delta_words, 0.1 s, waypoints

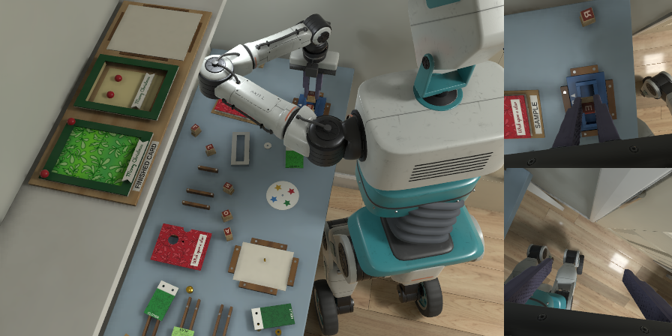R 532 1043 967, 0 100 0, 99 0 16, 128. L 108 1242 1002, 0 100 0, 97 0 -24, 21. Base. Camera 1313, -5 86 51, 100 6 0

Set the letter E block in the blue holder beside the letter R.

R right 0 L left 1 down 21 near 1 close 20 B500500500
